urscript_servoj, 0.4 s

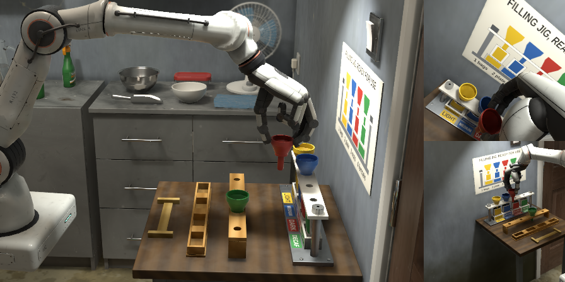R joints -6 21 75 -15 56 -15, 761 92 219, -1 0 -100, 100 10 -1, 50, tips 21 31 177, 34 102 178, 9 102 177, -14 60 81, -31 59 74. Torso joints 375. Base. Camera 754 -1206 694, -12 93 -35, 99 13 1
servoj([-0.0984, 0.3608, 1.3058, -0.2573, 0.9775, -0.2578])
rq_move(162)
set_thumb([0.021, 0.031, 0.177])
set_index([0.034, 0.102, 0.178])
set_middle([0.009, 0.102, 0.177])
set_ring([-0.014, 0.060, 0.081])
set_little([-0.031, 0.059, 0.074])
set_torso([0.375])
set_base([0.000, 0.000, 0.0000])

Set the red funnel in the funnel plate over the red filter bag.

servoj([-0.0059, 0.5616, 1.0195, -0.2206, 1.0696, -0.3983])
rq_move(190)
set_thumb([0.022, 0.037, 0.176])
set_index([0.033, 0.101, 0.177])
set_middle([0.009, 0.100, 0.177])
set_little([-0.030, 0.059, 0.074])
set_base([0.000, 0.000, 0.0001])
